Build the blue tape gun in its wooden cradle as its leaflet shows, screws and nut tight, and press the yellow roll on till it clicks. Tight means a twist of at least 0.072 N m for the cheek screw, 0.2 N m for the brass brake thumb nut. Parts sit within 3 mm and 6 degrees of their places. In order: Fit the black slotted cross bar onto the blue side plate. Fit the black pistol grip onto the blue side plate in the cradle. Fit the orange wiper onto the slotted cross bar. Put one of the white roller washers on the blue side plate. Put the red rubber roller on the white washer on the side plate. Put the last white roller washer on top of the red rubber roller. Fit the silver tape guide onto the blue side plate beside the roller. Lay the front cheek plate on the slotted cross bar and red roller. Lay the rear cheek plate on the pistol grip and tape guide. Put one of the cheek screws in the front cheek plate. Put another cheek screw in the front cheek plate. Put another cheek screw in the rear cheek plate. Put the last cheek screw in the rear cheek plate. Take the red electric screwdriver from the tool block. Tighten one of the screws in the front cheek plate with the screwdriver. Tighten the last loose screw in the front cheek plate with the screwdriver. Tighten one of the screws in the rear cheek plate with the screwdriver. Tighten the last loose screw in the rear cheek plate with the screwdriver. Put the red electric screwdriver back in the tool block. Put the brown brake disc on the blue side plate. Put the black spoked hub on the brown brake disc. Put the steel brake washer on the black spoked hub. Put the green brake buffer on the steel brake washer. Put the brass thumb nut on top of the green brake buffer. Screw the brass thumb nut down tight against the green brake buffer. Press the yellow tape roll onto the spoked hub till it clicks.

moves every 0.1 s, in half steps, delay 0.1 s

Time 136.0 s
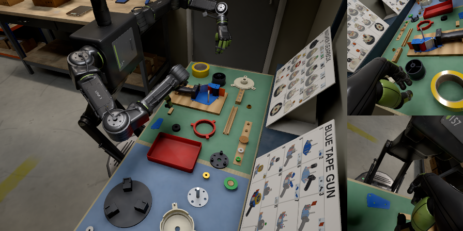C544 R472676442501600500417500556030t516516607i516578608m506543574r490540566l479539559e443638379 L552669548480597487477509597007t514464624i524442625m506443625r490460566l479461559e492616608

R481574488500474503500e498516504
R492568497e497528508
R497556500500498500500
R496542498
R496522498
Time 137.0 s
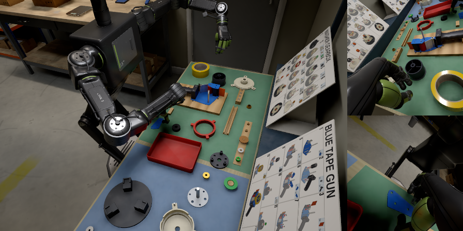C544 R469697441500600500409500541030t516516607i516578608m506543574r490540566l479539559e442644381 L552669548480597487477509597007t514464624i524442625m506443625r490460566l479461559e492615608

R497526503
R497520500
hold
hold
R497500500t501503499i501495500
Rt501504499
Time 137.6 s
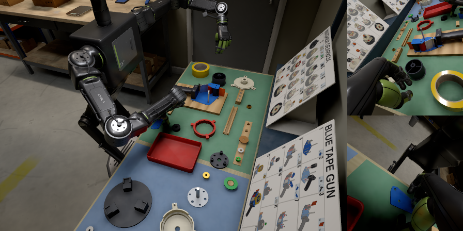C544 R469702441500600500409500541030t516516607i516578608m506543574r490540566l479539559e442647382 L552669548480597487477509597007t514464624i524442625m506443625r490460566l479461559e492615608

Rt501505500i501495500
Rt500505500i500495500
Ri500495500
Ri500495500
Ri500499500
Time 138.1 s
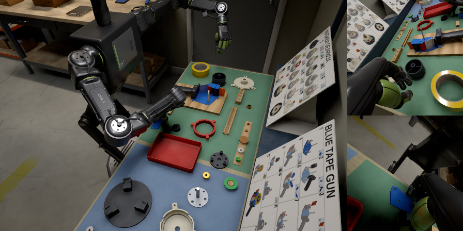C544 R469702441499600500409499541019t516523607i517569608m506543574r490540566l479539559e442647382 L552669548480597487477509597007t514464624i524442625m506443625r490460566l479461559e492615608

Rt501503500i500501500
Rt501504500
Rt501504500
Rt500500499i500499500
Rt500501499i501496499m500500499r500500499l500501499
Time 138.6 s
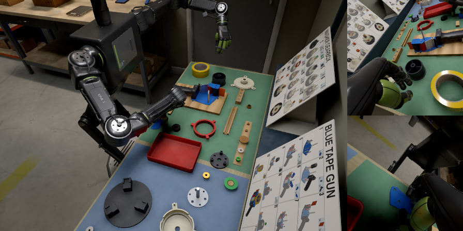C544 R469702441499600500409499541016t517526607i517569608m506543574r490540566l479539559e442647382 L552669548480597487477509597007t514464624i524442625m506443625r490460566l479461559e492615608

Rt500502499i501495499m500500497r500500497l501500497
R499492499t500503499l501501497
R499484499t500505499m500500497r500500497
R499480499i500496498m500500497r500500497l500500498
R497480500m500500497r500500497l500500498
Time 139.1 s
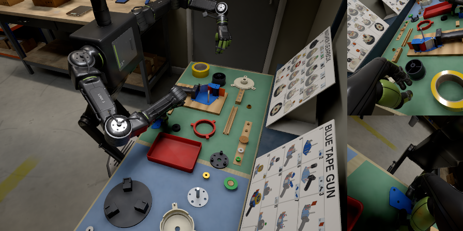C544 R469701441500600500409500541016t517525607i517568608m506543571r490540563l479540556e442646382 L552669548480597487477509597007t514464624i524442625m506443625r490460566l479461559e492615608

R497480500m500500497r500500497l500500498
R499480499
R499480499m500500497r500501498l500501498
R497480500
hold
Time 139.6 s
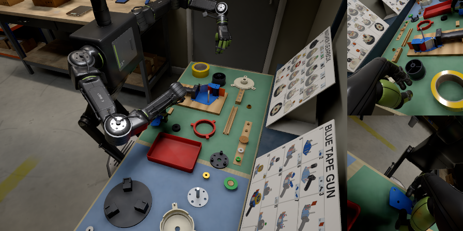C544 R469696441500600500409500541016t517525607i517568608m506544566r491540559l479540553e443644381 L552669548480597487477509597007t514464624i524442625m506443625r490460566l479461559e492615608

R496496498m500501499r499501499l500501499
hold
hold
R499474499 L497496479497508497500
R500448500500504500500 L497494454498516494500
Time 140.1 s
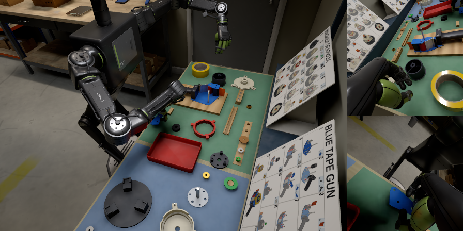C544 R469694441499600500409499541017t517525607i517568608m506544564r490542557l478541552e443644381 L552669548481597487477509597007t514464624i524442625m506443625r490460566l479461559e492615608

R500438500500516500500e501468489 L498494432496524493500
R501442501500528500500e494466484 L499492418494528490500
R507450505500542500500 L500490409492532488500
R512458511500550500500 L499490405491534490500
R516466518500554500500 L499492405489534491500
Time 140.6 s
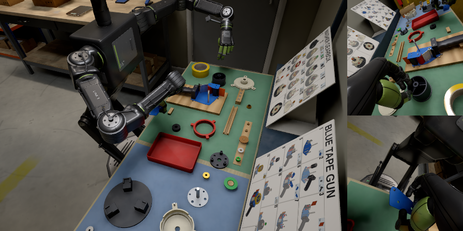C544 R470679442499600500422500563017t517525607i517568608m506544564r490542557l478541552e441637377 L553667527485598486504515599007t514464624i524442625m506443625r490460566l479461559e502614599

R521472521501554499500 L500492406488534489500e551498434
R524480524501554499500 L499492412489532491500e545498433
R527488524500554500500 L498492419491530492500e539502433
R528494526500552500500 L499494429492526494500e532518440
R528496529501552499500 L499492439492522494500
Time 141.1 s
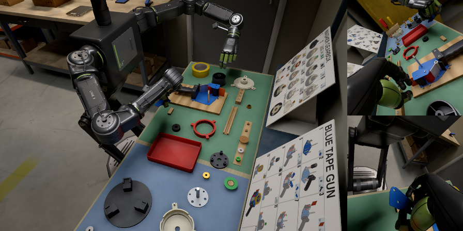C544 R477674448499600500463499593017t517525607i517568608m506544564r490542557l478541552e438634375 L554666503488597480534523591007t514464624i524442625m506443625r490460566l479461559e515614582

R528496529500554497500 L500492452492518497500
R528500529500554497500 L498494462495514497500e516518461
R530500527501554499500e500496500 L497498479e508518479
R528498529501554499500e504492502 L498498494
R529496530501554499500e510494505
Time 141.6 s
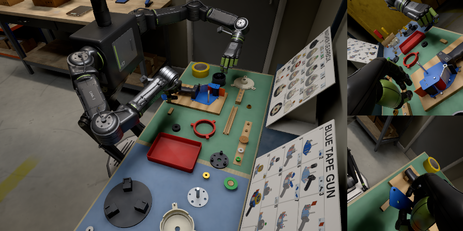C544 R486673456499600501513499599017t517525607i517568608m506544564r490542557l478541552e438635375 L555665493488597477546526585007t514464624i524442625m506443625r490460566l479461559e520619571

R528500529500554500500e517494507
R530498527499554499500e522494510
R530498527500554497500
R528498529501554499500
R528498529500554500500
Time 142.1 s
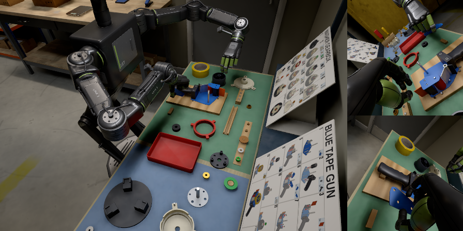C544 R495674464500600501559499581017t517525607i517568608m506544564r490542557l478541552e443633377 L555665493488597477546526585007t514464624i524442625m506443625r490460566l479461559e520619571

R528498529499554499500
R528498529500554497500
R528498529501554499500
R530498527501554499500
R530498527500554497500
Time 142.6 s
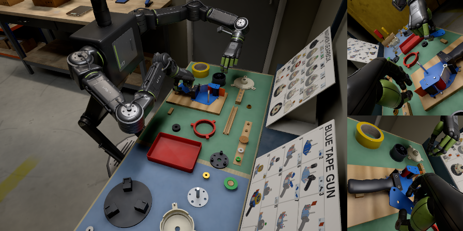C544 R503674472501600502591499542017t517525607i517568608m506544564r490542557l478541552e455636387 L555665493488597477546526585007t514464624i524442625m506443625r490460566l479461559e520619571

R528496529499554499500
R528498529499554499500
R528500529499554499500e548498572
R528502526499554499500
R528504526499554499500
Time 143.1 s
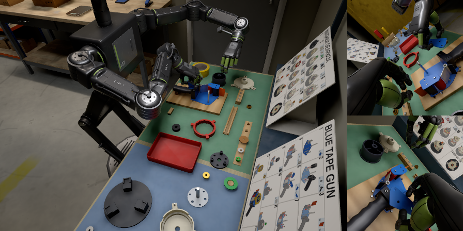C544 R512674480502600500600498492017t517525607i517568608m506544564r490542557l478541552e468638405 L555665493488597477546526585007t514464624i524442625m506443625r490460566l479461559e520619571

R523512525499554499500e534492574
R519520521500550497500e530474564
R512528511500534497500e519478542
R504532502500516500500e506498519
R499520499e501504507
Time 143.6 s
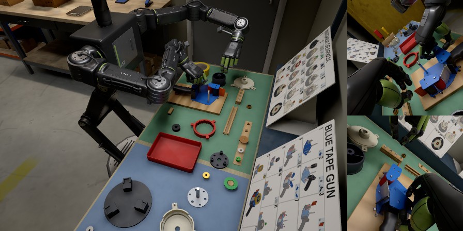C544 R518680485502600499588498453017t517525607i517568608m506544564r490542557l478541552e476635422 L555665493488597477546526585007t514464624i524442625m506443625r490460566l479461559e520619571

hold
R497498500
hold
hold
hold
R493500498500502500500
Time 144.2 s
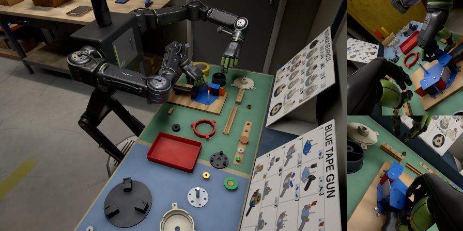C544 R518682485502600499588498452017t517525607i517568608m506544564r490542557l478541552e476636423 L555665493488597477546526585007t514464624i524442625m506443625r490460566l479461559e520619571

R489502497500504503500
hold
hold
hold
R496500498
R496502498500498503500
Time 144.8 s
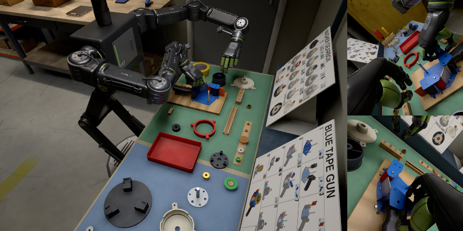C544 R517682485501600499587499451017t517525607i517568608m506544564r490542557l478541552e476636423 L555665493488597477546526585007t514464624i524442625m506443625r490460566l479461559e520619571

R496504498
R499506499
R497508500
R497506500
hold
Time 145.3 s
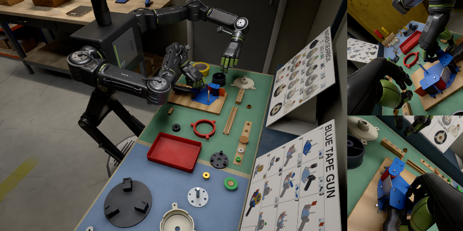C544 R516685485499600499587500451017t517525607i517568608m506544564r490542557l478541552e476637423 L555665493488597477546526585007t514464624i524442625m506443625r490460566l479461559e520619571

hold
hold
hold
R497498497t501504498i500497499r500501500
Rt500501500i500499500r500501500
Rt500499500i500501500r500499500
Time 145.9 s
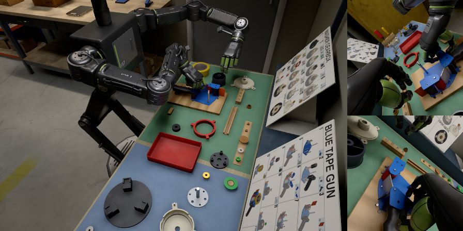C544 R516685485499600499587500451017t517525607i517568608m506544564r490542557l478541552e476637423 L555665493488597477546526585007t514464624i524442625m506443625r490460566l479461559e520619571

Rt499496500i499503500r500499500
Rt499494500i499506500
R497498500t499494500i499507500m500499504r500500502l500500502
Rm500499507r500501504l500500503
Rm500499507r500499505l500499504
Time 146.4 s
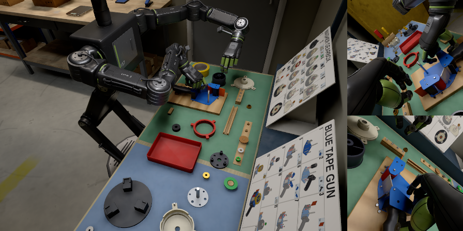C544 R516685485499600499587500451026t516519607i516575608m506544567r490541559l478541553e476637423 L555665493488597477546526585007t514464624i524442625m506443625r490460566l479461559e520619571

Rm500500505r500500504l501498505
Rm500500503l501498503
Rr500500502l501499503
Rr500500502
Rm500500501
Rr500499501 Lm501499501
Lt500505501i500493502m500502498
Lt500519503i499477503m499512485
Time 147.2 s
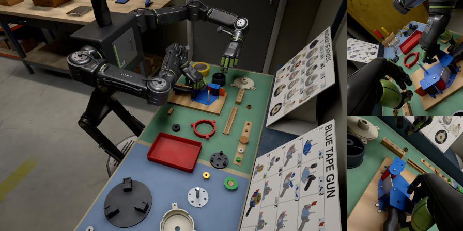C544 R516685485499600499587500451027t516518607i516576608m506543574r490541565l479539559e476637423 L555665493488597477546526585007t514464624i524442625m506442625r490460566l479461559e520619571

Lt500536502i495463501m499517466
Lt501540498i495463497m501510458
Lt501529495i494476495m501500468
Lt500514497i495490497
Lm500499495
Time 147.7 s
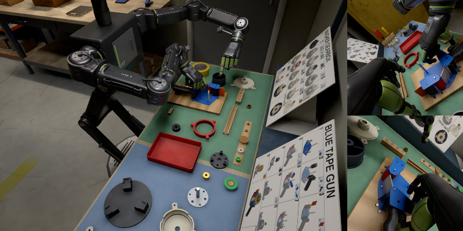C544 R516685485499600499587500451027t516518607i516576608m506543574r490540566l479539559e476637423 L555665493488597477546526585065t515507625i518397625m506458579r490460566l479461559e520619571

hold
R497496500 L499498499499498499500t500494501i500505501
R497480500 L509502498500478494500t500485501i500516500
R499462499e507468499 L520506498503458492500t500485498i500516497
R497452500e510446496 L526506499505450490500t500488494i500513491
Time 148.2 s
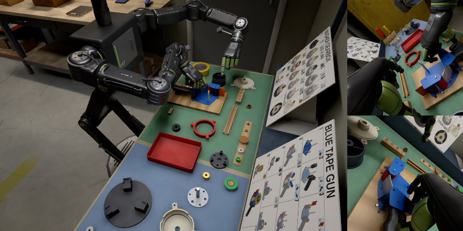C544 R517683485499600499587500451027t516518607i516576608m506543574r490540566l479539559e476637423 L556666493491597477541525588060t515505624i515403625m506457574r490460566l479461559e519619573

R497450500e509440495 L526506496506448489500t501489487i501512484
R497456497e506448498 L526506493506446489500t501490485i501511487
R497464497e503462497 L527506495506448489500t501488489i501510493
R499478499 L527506495508448491500t501488494i501509498
L526508493509448492500t501490498i501505499e501452489
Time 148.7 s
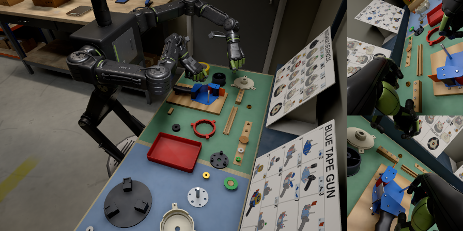C544 R516672485499600499587500451027t516518607i516576608m506543574r490540566l479539559e478623422 L565668492510598483496517598028t516484608i516426608m506457574r490460566l479461559e515614581

L526506493510450494500t501492500i501505500
L524508494510452494500t500501500i500501500
L523510493510450496500t500506500i500502500e511472464
L523514493510448496500t500499500i500503500e516504464
L524520494513448497500t500497500e520512456
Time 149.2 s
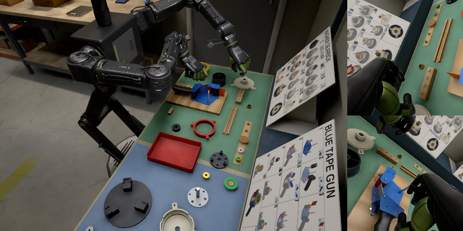C544 R517671485499600499587500451027t516518607i516576608m506543574r490540566l479539559e478623422 L573671491519598499452510587017t517477607i517432608m506457574r490460566l479461559e516602575

L523522493513446497500t500496500
L520524493511446498500t500500499
L513526494511446501500t500496498i501505498m500500499r500500498l500500499
R496498498 L509532495511454501500t500499500i500501500m500500501r501500500l501500500
L503540497508464500500t501496499i501504498m500500499r500500499l500500499
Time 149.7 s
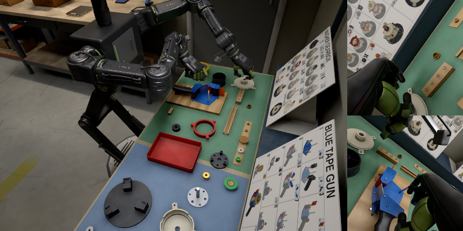C544 R517671485499600499587500451027t516518607i516576608m506543574r490540566l479539559e478623422 L579678491515597518417503555012t517473606i518436607m506457574r490460566l478461559e521604561

L500542500506480500500t501500501i500498501m500499501r500500501l500500501e508520464
L499540499e506518473
L497526500t500501501i499497501
hold
L497498500
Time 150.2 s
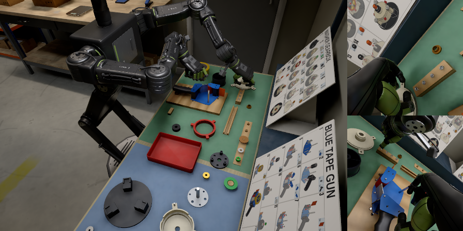C544 R516671485499600499587500451027t516518607i516576608m506543574r490540566l479539559e478623422 L580689490511596525409500540011t518471606i518435608m506456574r490460566l478461560e523609552

L497498500500498500500
hold
hold
L497512497
L497530497
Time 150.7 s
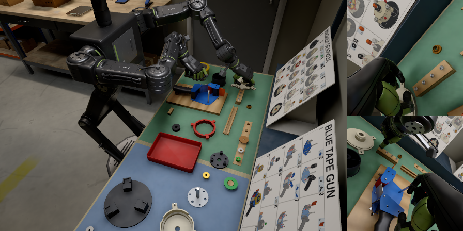C544 R516671485499600499587500451027t516518607i516576608m506543574r490540566l479539559e478623422 L580689491511596525408500540011t518471607i517435608m506456574r490460566l478461560e523609552

L497536497
L497528497
L496514498
hold
L497498500
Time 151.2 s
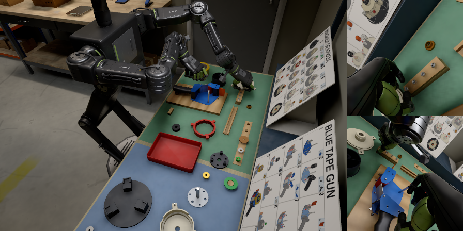C544 R517671485499600499587500451027t516518607i516576608m506543574r490540566l479539559e478623422 L580696490510596525408500540011t518471607i517435608m506456574r490460566l478461560e524614550

hold
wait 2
Lt500495500i501505500
hold
Li501505500
Li500505500
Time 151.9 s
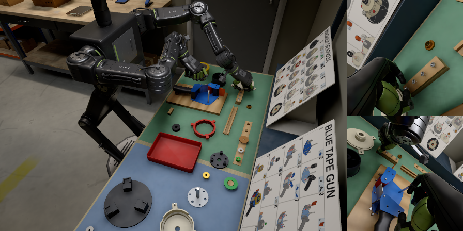C544 R516671485499600499587500451027t516518607i516576608m506543574r490540566l479539559e478623422 L580696490511596525408500540005t518467607i518439608m506456574r490460566l478461560e524614550

Lt500499500i500505500
Lt500498500i501505500
Lt500497500i501505500
Lt500497500i501505500
Lt500501499i500501499
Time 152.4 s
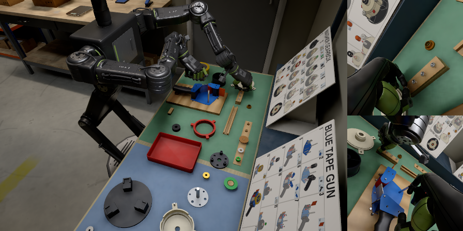C544 R516671485499600499587500451027t516518607i516576608m506543574r490540566l479539559e478623422 L580696490511596525408500540000t518465607i519445609m506456574r490460566l478461560e524614550

Lt500499498i500503498m500500499r500500499l501500499
Lt500497497i500503497m500500497r500500497l501500497
hold
Lt501495498i501504498m500500497r500500497l501500497
Lm500500497r500500497
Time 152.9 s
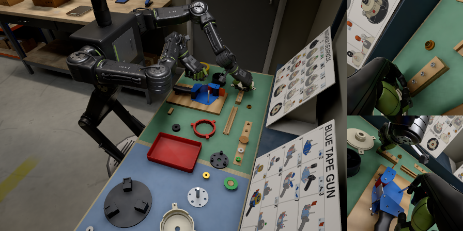C544 R516671485499600499587500451027t516518607i516576608m506543574r490540566l479539559e478623422 L580696490511596525408500540000t518465606i519446608m506456572r490460564l479461557e524614550

Lt500496498m500500497r500500497l500500498
Lm500500497r500500497l500500498
hold
L496494498m500500497r500499498l500499498
L496484498
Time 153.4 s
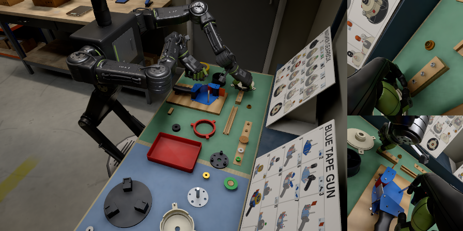C544 R516671485499600499587500451027t516518607i516576608m506543574r490540566l479539559e478623422 L580696490511596525408500540000t518465606i519446608m506456567r490460560l479461554e524614550

L497470500
L497460500m500500499r499499499l500499499
L497462500
L497478500
Le499490496
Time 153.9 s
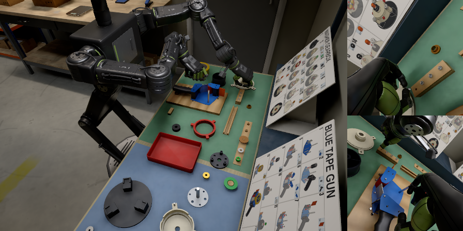C544 R516671485499600499587500451027t516518607i516576608m506543574r490540566l479539559e478623422 L579689490511596525408500540000t518465606i519446608m506456565r490459558l478459552e524611552

hold
hold
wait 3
L499498501
hold
hold
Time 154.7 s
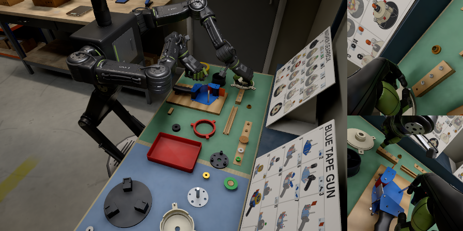C544 R516671485499600499587500451027t516518607i516576608m506543574r490540566l479539559e478623422 L580689490511596525408500540000t518465606i519446608m506456565r490459558l478459552e523609552

hold
R493494477501502499500 L497472500
R489492451e486480454 L494444500
R482488428e478462434 L480424496
R478486412500502500500e469472423 L459420496
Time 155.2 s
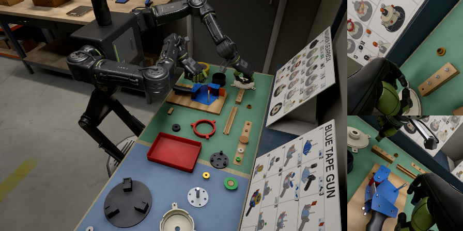C544 R515670476500600499587500451027t516518607i516576608m506543574r490540566l479539559e475618413 L578679490511596525408500540000t518465606i519446608m506456565r490459558l478459552e523604554

R476486404501504501500e455486414 L428442497
R477482402 L405466496
R476484401500504500500 L395490497
R478484400 L401496497e497488503
R480486405 L414508496e500494494
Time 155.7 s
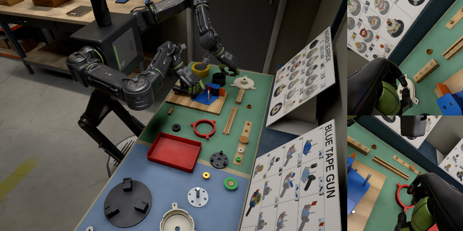C544 R510667452500600500585500448027t516518607i516576608m506543574r490540566l479539559e464616394 L558671489511596524408501540000t518465606i519446608m506456565r490459558l478459552e520598559

R481486412500502500500 L429518496e502500487
R482488425500504500500 L455528497e505510488
R484490437 L477532499e506516489
R489490448 L493522501500500503500e505512493
R491492460 L497508500
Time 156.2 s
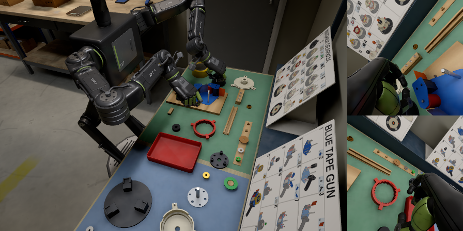C544 R505664431500600500585500447027t516518607i516576608m506543574r490540566l479539559e447615378 L545677488511596525408500540000t518465606i519446608m506456565r490459558l478459552e521599557

R493494480500502500500
R495498494
hold
hold
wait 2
L500502500
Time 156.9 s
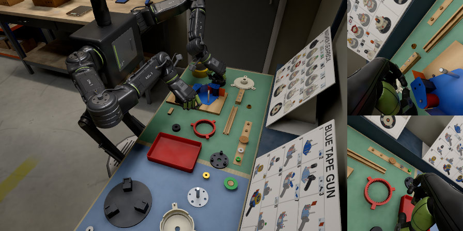C544 R505663426500600500584500446027t516518607i516576608m506543574r490540566l479539559e442614375 L545678488510596525408499540000t518465606i519446608m506456565r490459558l478459552e521599557

L499508499
L499512499
L499510499
L500508500
L499506501
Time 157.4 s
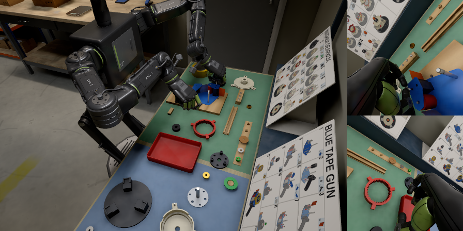C544 R505663426500600500584500446027t516518607i516576608m506543574r490540566l479539559e442614375 L545680488510596525408499540000t518465606i519446608m506456565r490459558l478459552e522601556

L499504501
Lt501496499r500499499
hold
hold
L497498500
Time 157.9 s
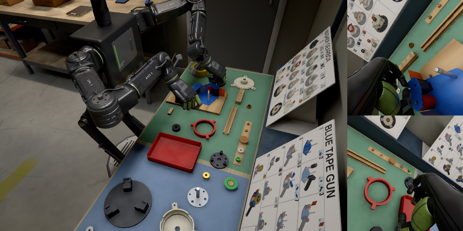C544 R505663427500600500584500446027t516518607i516576608m506543574r490540566l479539559e442614375 L545682488510596525408499540000t518465607i519446608m506456565r490458557l478459552e522602555

hold
hold
hold
L497498503
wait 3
L497500500
L497502500
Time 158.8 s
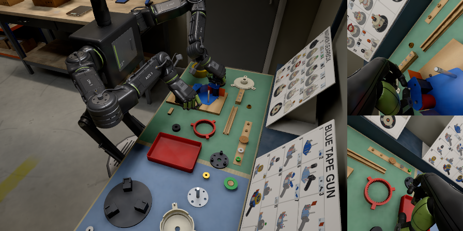C544 R505663427500600500584500446027t516518607i516576608m506543574r490540566l479539559e442614375 L545682488510596525408499540000t518465607i519446608m506456565r490458557l478459552e522602555

hold
L499502501
hold
hold
hold
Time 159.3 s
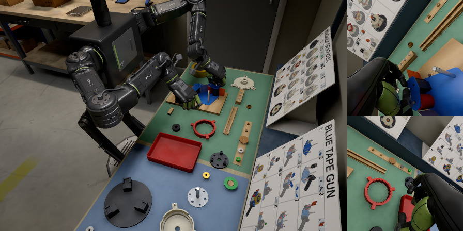C544 R505663426500600500584500446027t516518607i516576608m506543574r490540566l479539559e442614375 L545683488510596525408499540000t518465607i519446608m506456565r490458557l478459552e522602555

hold
L499500501
hold
L499502501
hold
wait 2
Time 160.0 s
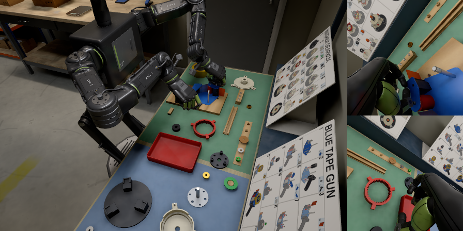C544 R505663426500600500584500446027t516518607i516576608m506543574r490540566l479539559e442614375 L545683488510596525408499540000t518465607i519446608m506456565r490458557l478459552e522603555

Lt500499499i500501499
Lt500501500i500499500
Lt500504500i500497500
Lt500506500i500494500
Li499490500m500501504r500501504l500501503
Lt500502500m500500506
Li499496500m500500506
L499494501i499499500m500500505r500500502l501502503
